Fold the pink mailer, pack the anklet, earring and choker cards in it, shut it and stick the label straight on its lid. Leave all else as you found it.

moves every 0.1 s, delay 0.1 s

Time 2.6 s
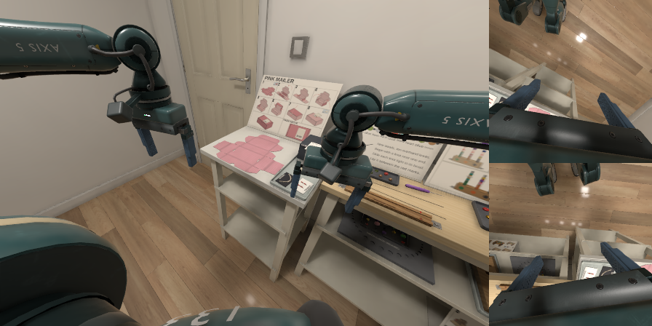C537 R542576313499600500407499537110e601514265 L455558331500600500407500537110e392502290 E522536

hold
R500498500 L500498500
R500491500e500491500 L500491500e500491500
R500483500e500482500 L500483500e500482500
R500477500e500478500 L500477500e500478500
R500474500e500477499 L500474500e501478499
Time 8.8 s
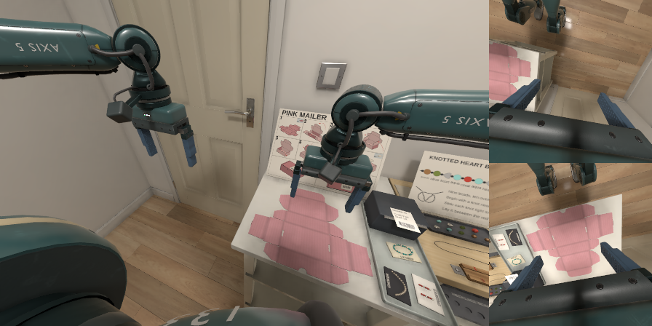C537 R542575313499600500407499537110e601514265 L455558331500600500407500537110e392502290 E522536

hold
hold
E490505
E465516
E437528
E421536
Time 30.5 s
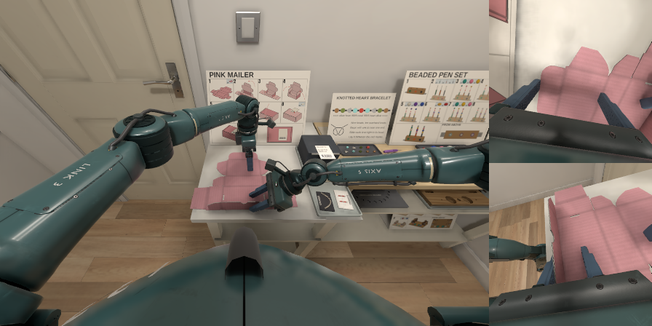C546 R504617318428569501501500600040e607547292 L505615364506600497502497400110e452549310 E500546

L500494491
L500497489
L500502489
L500506491
L500507499502500500500
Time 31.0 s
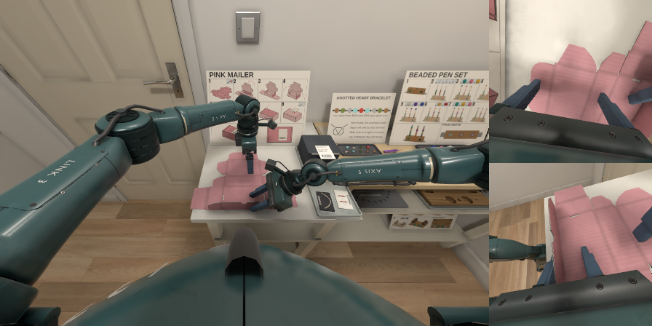C546 R504617318428569501501500600040e607547292 L505613358507600497502497400110e446547311 E500546

L500506508504500500478
L500504513503500500500
L500503513502500500460
L500502513502500500467
L500502513503500500460
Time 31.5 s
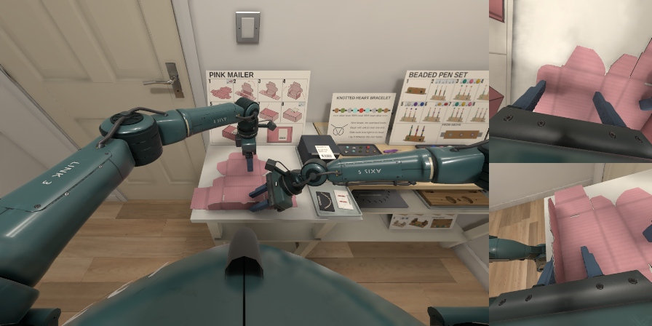C546 R504617318428569501501500600040e607547292 L505616363507600502502502400086e447548311 E500546

L499502512503500500463
L500501511502500500460
L500500510502500500460
L500500508502499500468
hold
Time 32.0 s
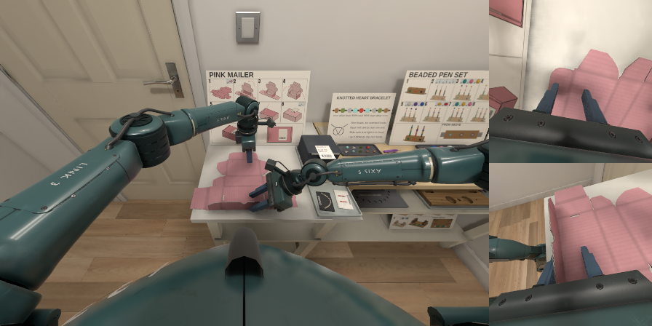C546 R503617318428569501501500600040e607547292 L505616369507600507502506400041e451548311 E500546

hold
L500501501500500500473
hold
hold
hold
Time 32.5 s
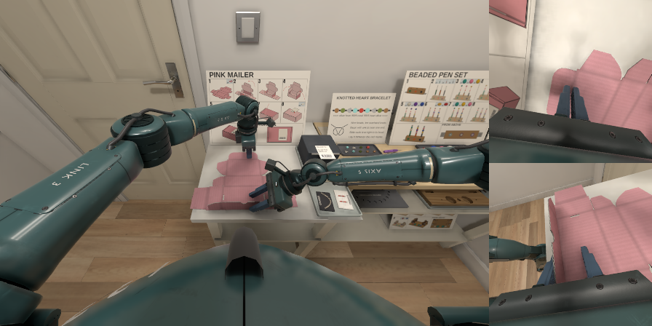C546 R504617318428569501501500600040e607547292 L505616369507600507503507400000e452549310 E500546

hold
hold
L500496501497501500540
L500494501494501500540
L501502501493500500540
L501513500493500500540
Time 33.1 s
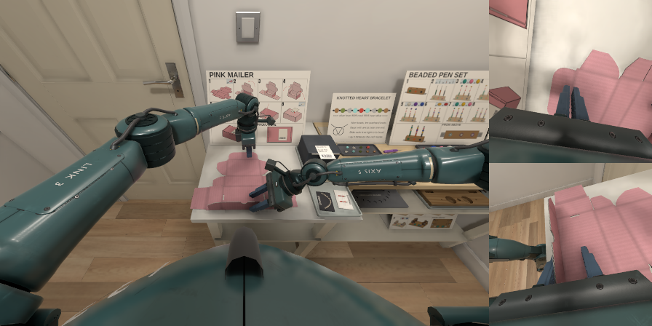C546 R504617318428569501501500600040e607547292 L505614370506600503502503400010e455548310 E500546

L500516500496501500540
L500511500499500500540
L499506501500500500540
L499504502500500500540
L499504502500500500540
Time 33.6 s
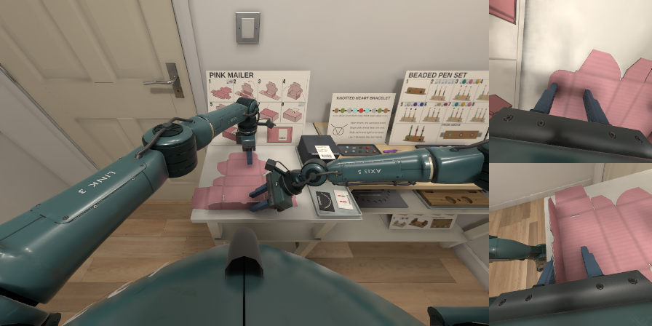C546 R504617318428569501501499600040e607547292 L505619369507600496501496400054e465551307 E500546

L499504502500500500540
L498504502500500500538
hold
L498503498
L498501494
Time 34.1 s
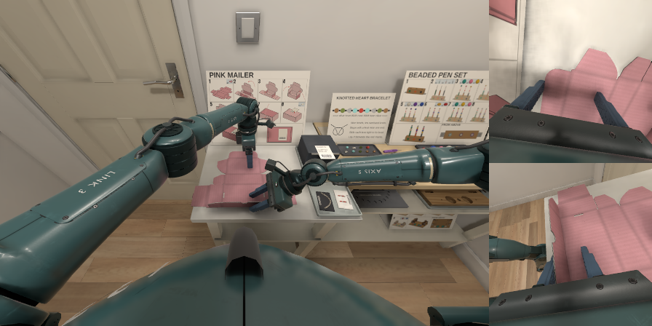C546 R504617318428569501501499600040e607547292 L505619370506600497501497400100e465551307 E500546

L499499493
L500499493
L500500494
L501500495499500500500
L501496496
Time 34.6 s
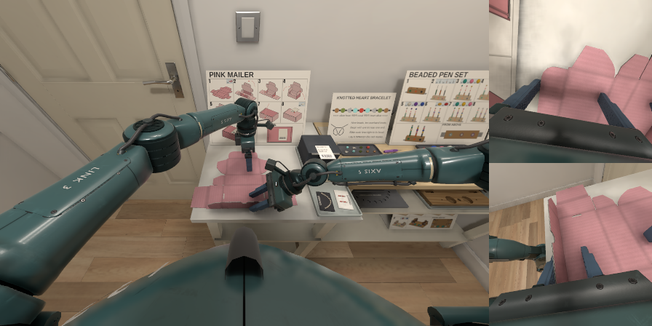C547 R504617318428569501501500600040e607547292 L504619367507600497502497400110e456551309 E500546

L501491495
L501489494
L501489495
L500490495
L500493497
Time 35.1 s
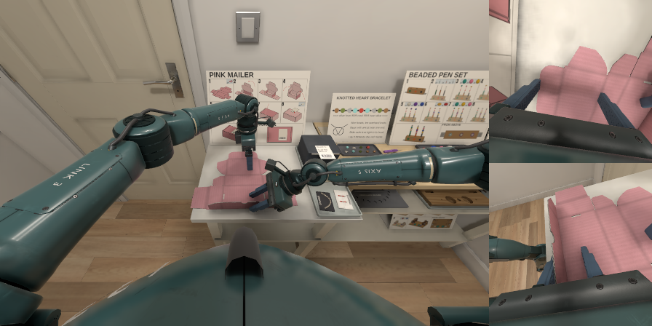C546 R504617318428569501501499600040e607547292 L505614365507600497502497400110e452548310 E500546

L500499507
L500506516
L500514512
L500517504
L500510498
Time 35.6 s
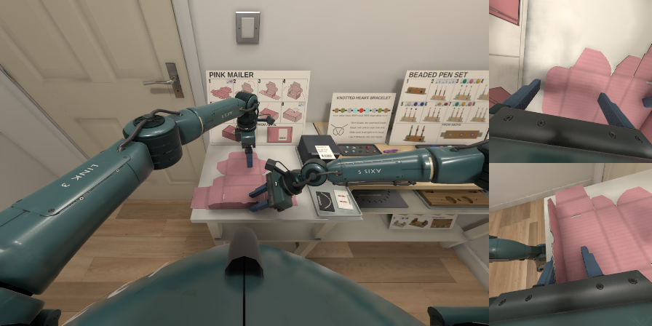C547 R503617318428569501501500600040e607547292 L505615368507600496502496400110e458549309 E500546

L501500493
L500493493
L499490494
L500490494
L501492492
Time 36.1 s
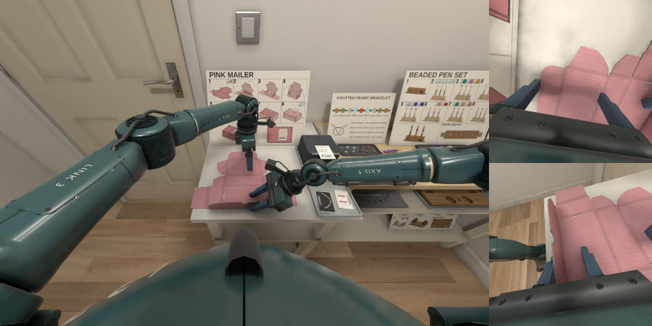C546 R504617318428569501501499600040e607547292 L505615365507600497502497400110e453549310 E500546

L500495490
L500498489
L500502489
L500506491
L500507500502500500500
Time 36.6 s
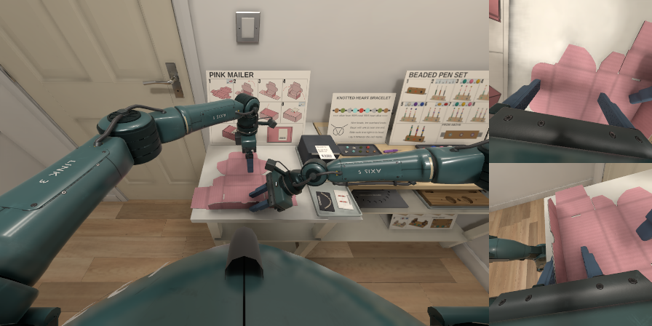C546 R504617318428569501501500600040e607547292 L505613359507600497502497400110e446547311 E500546

L500506509504499500478
L500504513504499500500
L499503513503500500460
L499502513502500500500
L500502513502500500460
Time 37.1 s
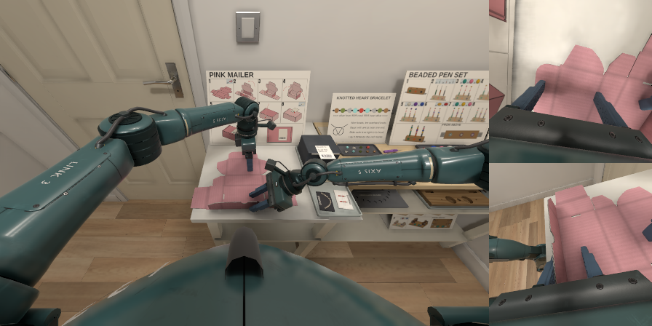C546 R504617318428569501501500600040e607547292 L505615363507600502502502400089e447548311 E500546

L500501512502500500464
L500501511502500500460
L500501509503500500460
L500501507
L500500505
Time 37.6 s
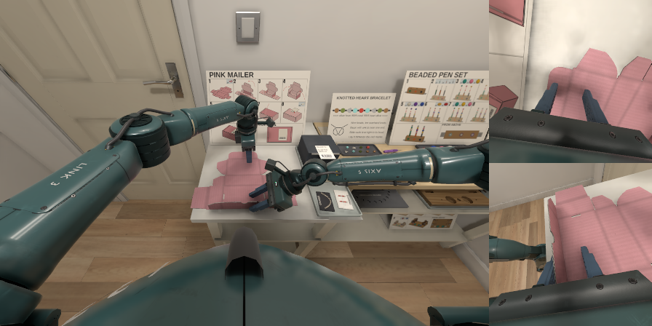C546 R503617318428569501501500600040e607547292 L505616369507600506503506400044e451549311 E500546

hold
hold
L500501500500500500478
hold
hold
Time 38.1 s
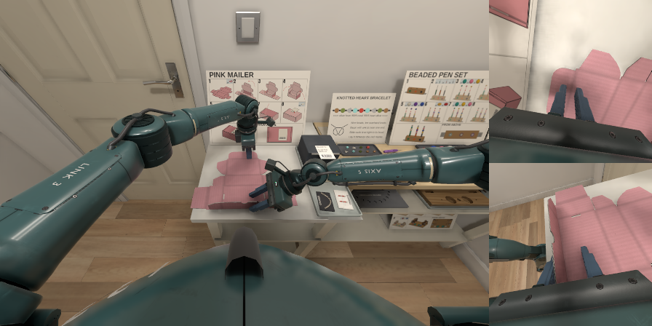C546 R504617318428569501501499600040e607547292 L505616370507600507502507400013e452549310 E500546

hold
hold
hold
L500496501497500500540
L500494501494500500540
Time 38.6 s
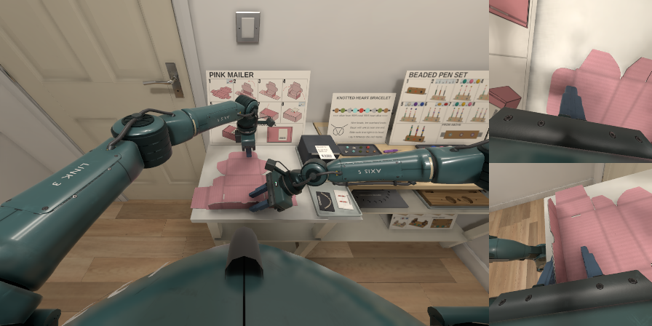C546 R504617318428569501501499600040e607547292 L505616370507600507502507400000e452549310 E500546

L501502501493500500540
L501513501493500500540
L500515500496501500540
L500511500499501500540
L498506501500500500540
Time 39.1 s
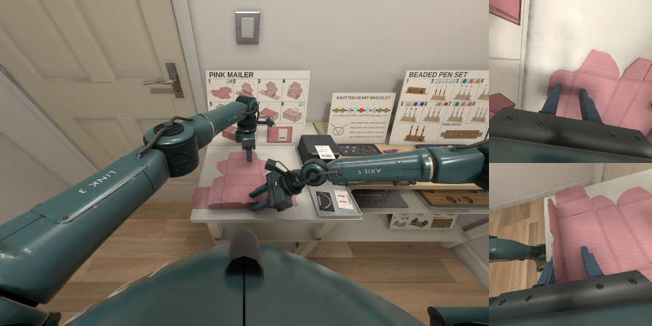C546 R503617318428569501501500600040e606547292 L505619370507600496502496400039e466551307 E500546

L500502500500500500540
L500503501500500500540
L499503502500500500540
L499503502500500500540
hold
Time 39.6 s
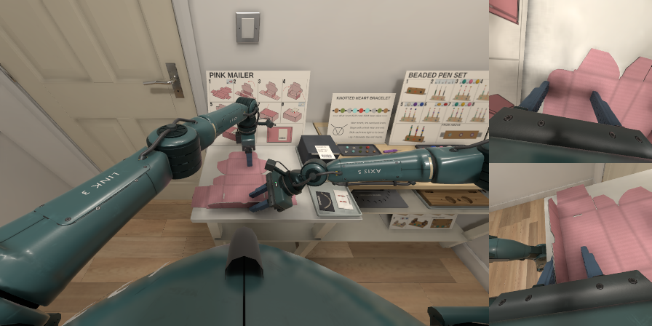C546 R503617318428569501501499600040e607547292 L505619370507600497502497400083e467551307 E500546

hold
L500500498500499500500
L499499494
L499499492
L500499493
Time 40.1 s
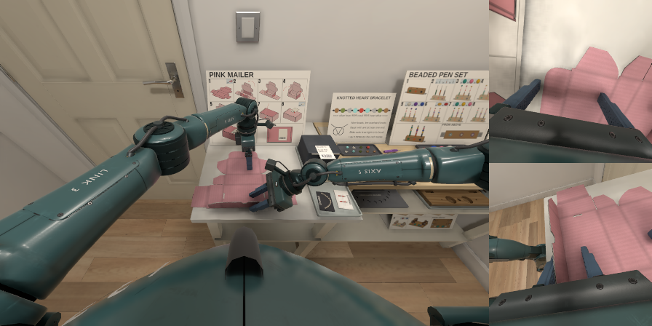C547 R504617318428569501501500600040e607547292 L505619368506600497503497400109e461551308 E500546

L500500496
L500500498499500500500
L500495499
L501491498
L500490497
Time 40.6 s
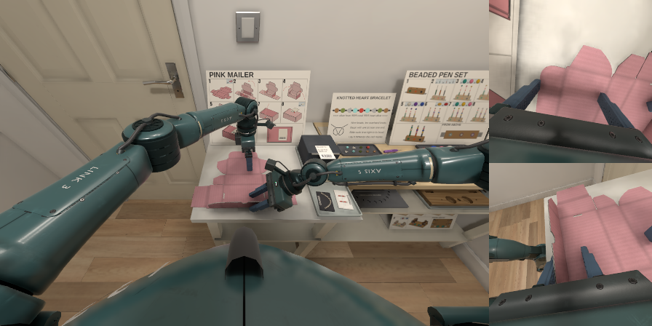C547 R503617318428569501501500600040e607547292 L505617366506600497503497400109e456550309 E500546

L500490496
L500490495
L500492496
L500499507
L500506516
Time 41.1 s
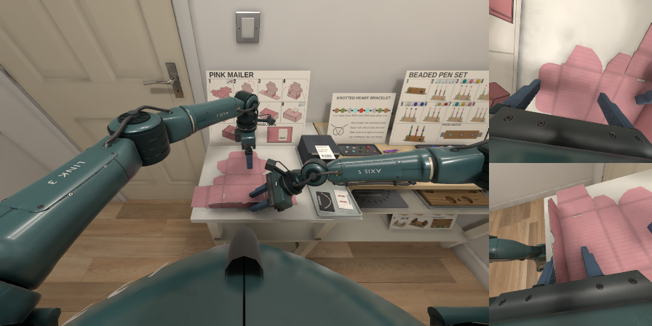C546 R504617318428569501501499600040e607547292 L504612365507600497503497400109e451547311 E500546

L500515512
L500518504
L500510498
L500500494
L500493493
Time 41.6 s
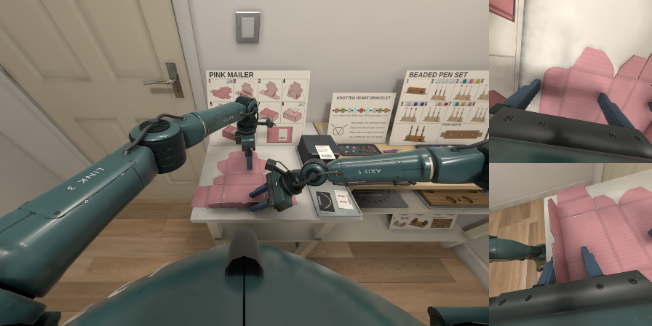C547 R504617318428569501501500600040e607547292 L505618368507600497502496400109e459551309 E500546

L500490494
L500490493
L500492492
L500495490
L501498489
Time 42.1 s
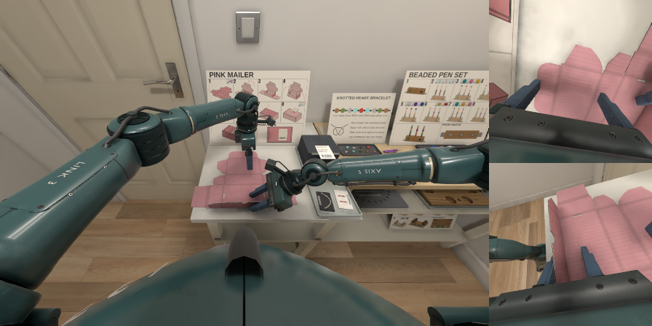C546 R504617318428569501501499600040e607547292 L505613363507600497503497400109e451548311 E500546

L500502489
L500505492e492499500
L500507500502499500500e498498501
L500506509504499500479
L500504513504500500500
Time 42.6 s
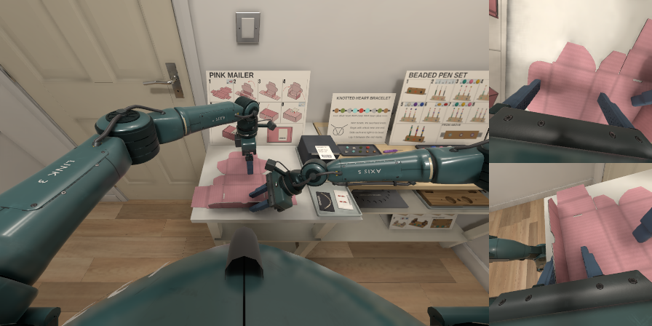C546 R504617318428569501501499600040e607547292 L505615360507600499503499400109e446547311 E500546

L500503513503500500460
L500502513502500500468
L499502513502500500460
L500501512502500500464
L500501511503500500460
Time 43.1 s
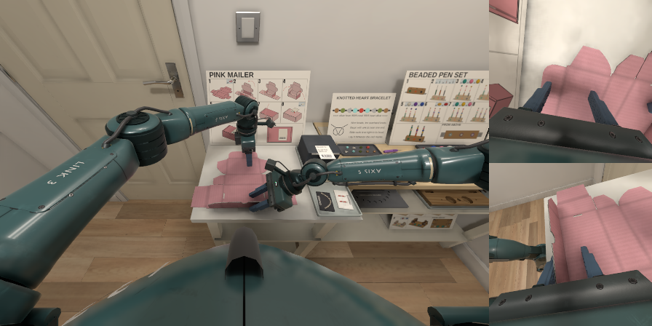C546 R504617318428569501501499600040e607547292 L505616367507600504503504400066e450548311 E500546

L500500509503500500460
L500501507
hold
hold
L499500501501500500474
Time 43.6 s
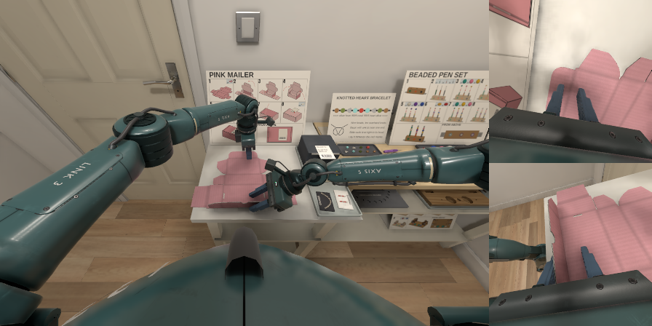C546 R503617318428569501501500600040e607547292 L505616370507600507503507400022e453548310 E500546

hold
hold
hold
hold
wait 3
L501501501
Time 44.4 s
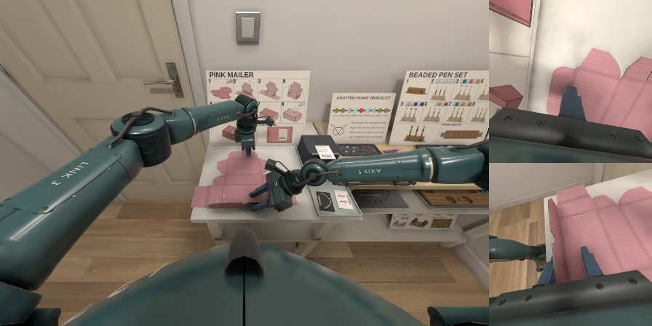C546 R504617318428569501501500600040e607547292 L504616371507599508503508400000e452548311 E500546

hold
hold
hold
L500501500
R501506495 L500501497 B502500500
R501506491 L500501494 B506500500
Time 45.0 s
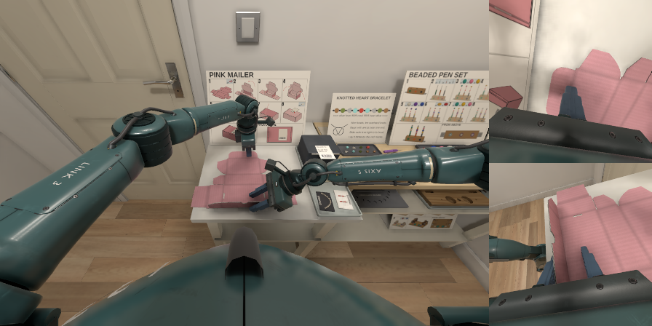C546 R504617318428569501501499600040e607547292 L505616370507599508503508400000e452548310 E500546

R500506490 L499501492 B509500500
R500506489 L500501491 B510500500
R501506489 L500500492 B509500500
R501506492 L500500495 B506500500
hold
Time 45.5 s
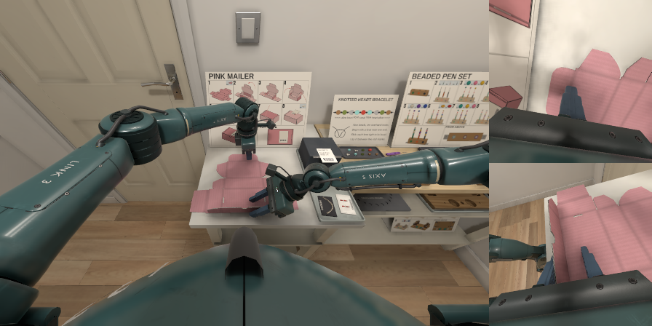C547 R503617313428569501501499600040e607545291 L505616366507599508503508400000e447547311 E500546

hold
R500500500500500500500 L501502499494500503540
L502503498489500505540
L502502497491500504540
L500501498497500502540
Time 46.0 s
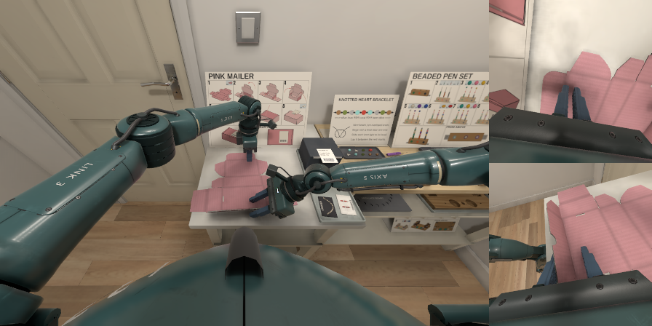C547 R504616313427569501501499600040e608545291 L505616365503600500503500400009e454548310 E500546

L500504499500500500540
L500508500500500500540
L500509500500500500540
L500507500500500500540
L500504500500500500540
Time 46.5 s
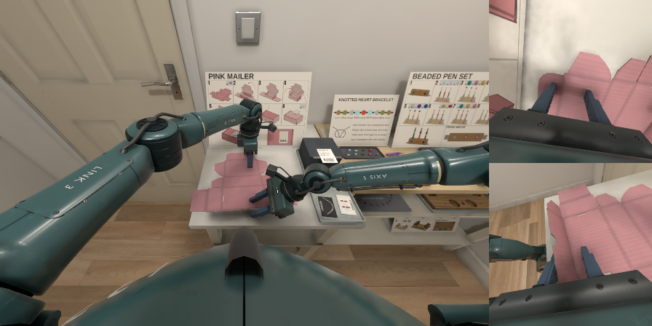C547 R503616313428569501501499600040e608545291 L505619365501600497503497400058e457550309 E500546

L499504500500500500540
L499504501500500500538
L499504501
hold
hold
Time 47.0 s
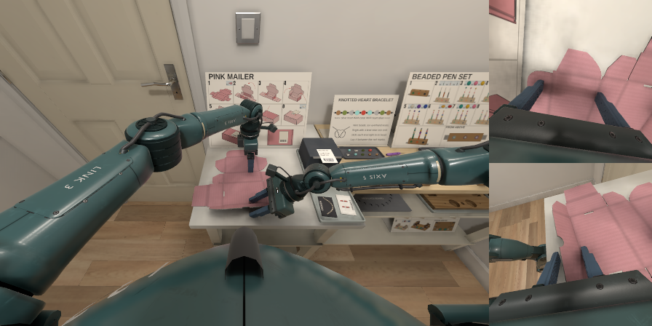C546 R503617313428569501501499600041e607545292 L505619365501600498503498400103e457550309 E500546

hold
hold
R500500498498500499500 L499504501501500500500
R500499498497499498500 L499504500502500500500
R500497498 L501504497501501500500
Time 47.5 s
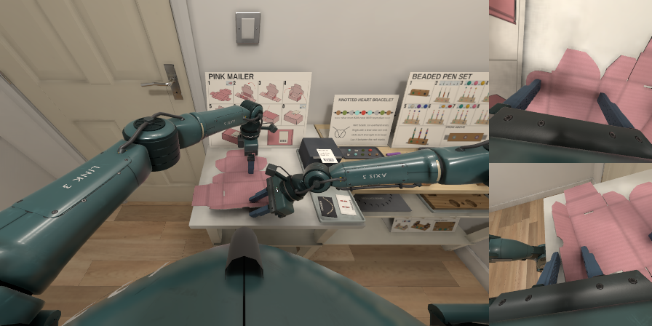C547 R504616313428570501501500600041e607545292 L505619364501600500503500400109e456550310 E500546

R500494498 L503503493500503500500
R501493500 L505503488500503500500
R500494500 L505503487500503500500
R500496500 L506503488500503500500
R500497501 L506503489500503500500
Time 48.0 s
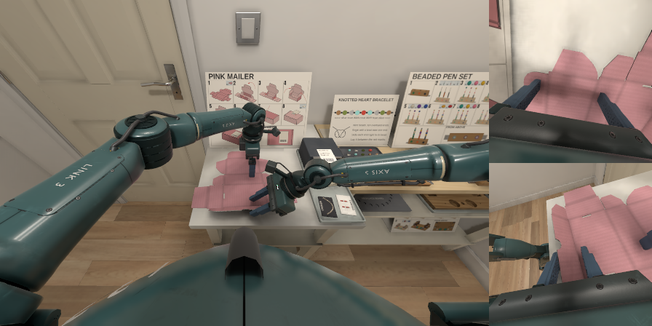C547 R504613312429570499500502600040e608544291 L507619360501600500499500400109e452549310 E500546

R500498501 L505503490500503499500
R500500500 L504503492500502499500
R500506500
R500512500
R500514500
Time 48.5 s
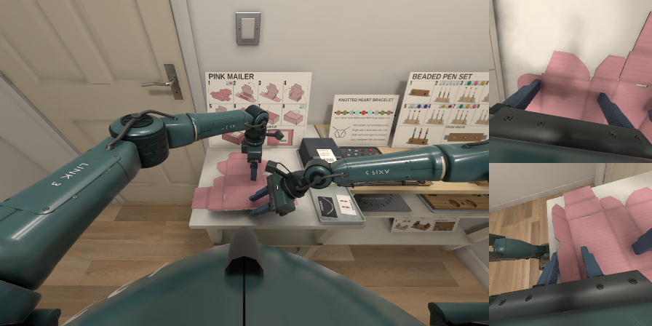C547 R504614312429570499500502600041e608544291 L509619357501600500495501400109e450549311 E500546

R500512500
hold
hold
R501503500 L500503502
R501499500 L499504505500499500500
R500498500 L499504508
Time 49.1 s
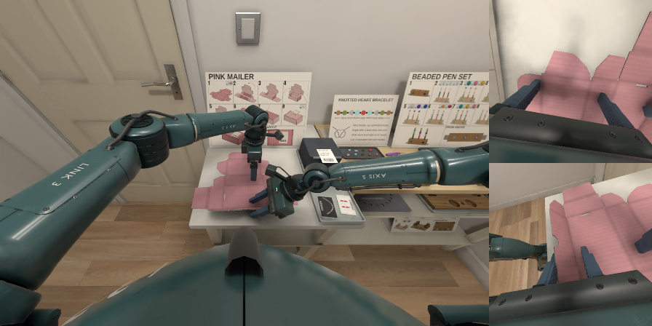C546 R504617312428570500500500600040e607546292 L509620357501600500495500400109e451549311 E500546

R500497500 L498504509500499500500
R500497501 L498505508
R500497501 L497505508500499500500
L497505508500498500500
L497506508
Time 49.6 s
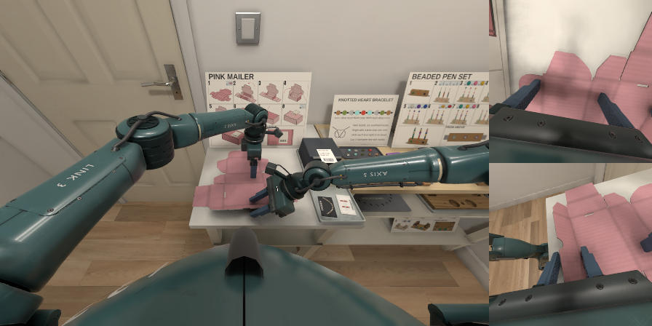C546 R504615312429570499500501600040e608545292 L508620360501600500497500400110e453549310 E500546

R500503501 L497506508
R500507501 L497506509500499500500
R500509500499500500500 L496507509500498500500
R500510499 L497507508
L498507504500500500500
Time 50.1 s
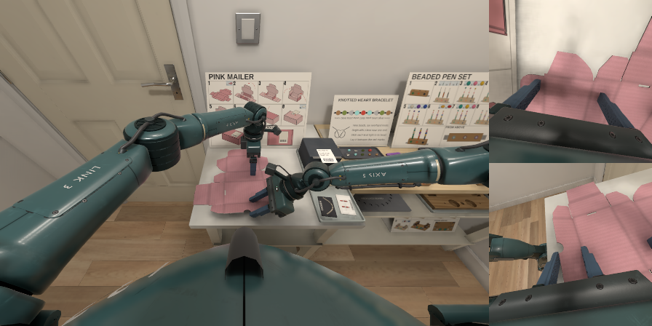C546 R504616313428570500500501600041e607546292 L508620363501600500498500400109e457550310 E500546

L500507498500502500500
L503507493500504500500
L504507489499504500500
L504507490499503500500
hold
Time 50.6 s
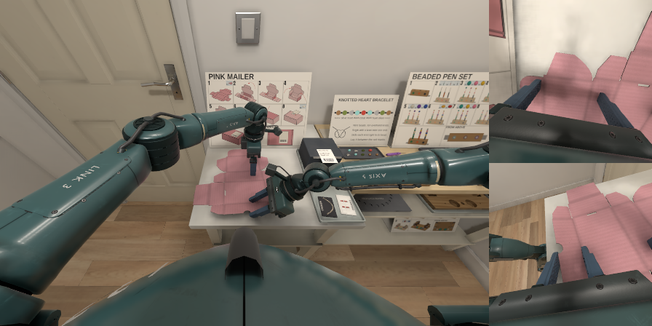C546 R503616313428569500500500600042e608546291 L508620362501600500496500400110e456550310 E500546

hold
hold
R502505499498498498500
R504502499498496498500
R505499499498495499500
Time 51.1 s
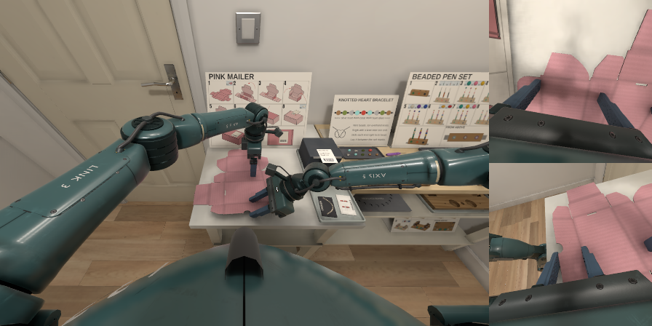C546 R504616313428570499499500600042e608546291 L509620361501600501495501400109e455549310 E500546

R504497498498496499500 L502507496
R501497494 L504507492500502499500
R499499490500501500500 L505507487500503499500
R499500488500503500500e500490501 L505507484500503500500
R498500487500504500500 L504507484500503500500
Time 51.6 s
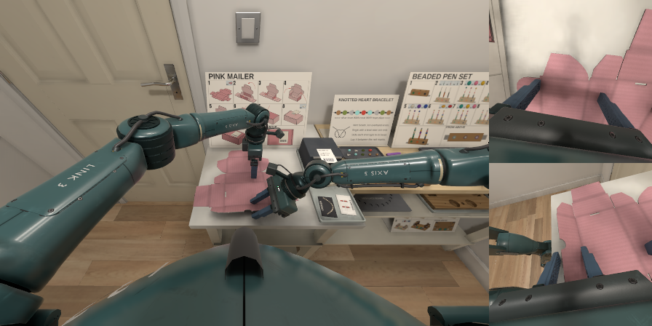C547 R505615310429570495495502600040e609546290 L510619358501600501492501400109e453549310 E500546

R497500487500504500500 L504507485500504499500
R498499489500503500500 L504507486500503499500
R499496497 L503507489500502500500
R500493506e499494501
R500493512
